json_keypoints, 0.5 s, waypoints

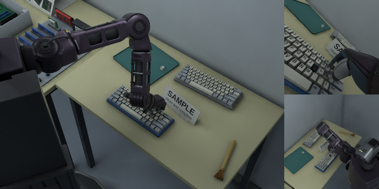R 25 -512 47, 0 1 -100, 46 -89 -1, 10, tips 13 24 105, 13 55 105, 6 38 54, -8 35 49, -18 34 44. Base. Camera -845 -168 1260, 61 -21 -76, -35 -94 -2
{"arm": {"points": [24.8, -513.1, 167.0, 17.6, -498.8, 47.1, 31.7, -525.7, 46.9], "thumb": [12.6, 23.5, 104.6], "index": [13.2, 55.3, 104.9], "middle": [5.7, 37.6, 54.3], "ring": [-8.0, 35.1, 49.2], "little": [-18.1, 34.5, 44.3]}, "base": [0.0, 0.0, 0.000]}

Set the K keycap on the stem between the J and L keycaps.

{"arm": {"points": [34.2, -516.6, 187.0, 26.7, -501.7, 67.1, 41.3, -529.7, 66.8], "thumb": [12.8, 22.1, 104.6], "index": [12.7, 55.9, 104.9], "middle": [4.8, 36.3, 62.0], "ring": [-8.0, 34.2, 53.6], "little": [-17.8, 31.8, 48.4]}, "base": [0.3, 0.9, 0.000]}
